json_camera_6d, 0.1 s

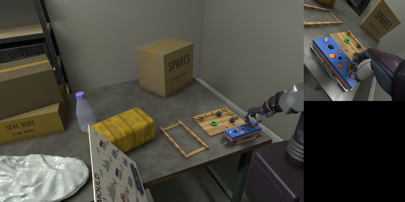R 483 111 1043, 3 85 52, -57 -41 71, 18, tips 13 26 103, 20 57 105, 5 55 104, -8 34 53, -18 34 48. Base. Camera 741, -7 -85 -52
{"arm": {"position": [0.483, 0.111, 1.043], "rotation": [-0.819, 0.316, -0.478, -0.573, -0.412, 0.709], "gripper": 0.018, "thumb": [0.013, 0.026, 0.103], "index": [0.020, 0.057, 0.105], "middle": [0.005, 0.055, 0.104], "ring": [-0.008, 0.034, 0.053], "little": [-0.018, 0.034, 0.048]}, "base": [0.000, 0.000, 0.000]}

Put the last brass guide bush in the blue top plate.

{"arm": {"position": [0.459, 0.092, 1.048], "rotation": [-0.834, 0.312, -0.455, -0.551, -0.419, 0.721], "gripper": 0.034, "thumb": [0.013, 0.015, 0.106], "index": [0.020, 0.063, 0.106], "middle": [0.005, 0.061, 0.105], "ring": [-0.008, 0.034, 0.055], "little": [-0.018, 0.033, 0.050]}, "base": [0.000, 0.000, 0.000]}
